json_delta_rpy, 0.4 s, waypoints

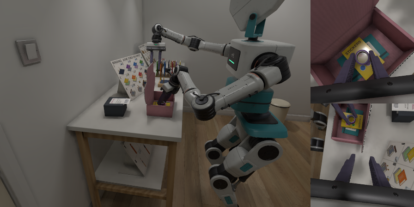R 593 -198 1017, 0 31 -95, 100 0 0, 40. L 519 -11 844, 42 -30 -86, -58 -81 0, 39. Base. Camera 407 957 1289, 14 -89 -42, -99 -16 1

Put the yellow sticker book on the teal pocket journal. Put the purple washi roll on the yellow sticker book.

{"right": {"position": {"x": -0.1, "y": -0.1, "z": 0.0}}, "left": {"position": {"x": -0.1, "y": 0.0, "z": 0.0}, "grip": 0.42}, "base": {"forward": 0.1, "left": -0.1, "turn_left": 0.0}}
